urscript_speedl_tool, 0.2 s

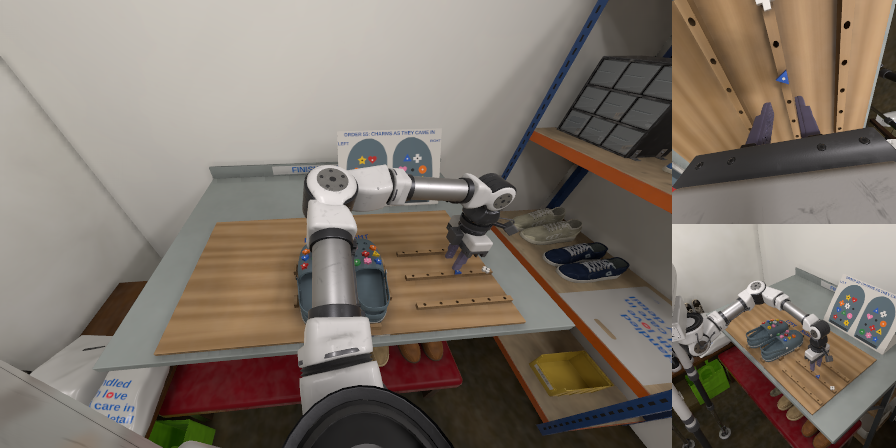R 330 493 405, -4 100 -2, 9 -2 -100, 31. Base. Camera 571, 0 66 75, 100 0 0

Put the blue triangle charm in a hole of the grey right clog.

speedl(in_tool([0.086, 0.015, 0.022, 0.07, 0.12, 0.00]), a=5)
rq_move(183)
set_base([0.000, 0.000, 0.00])
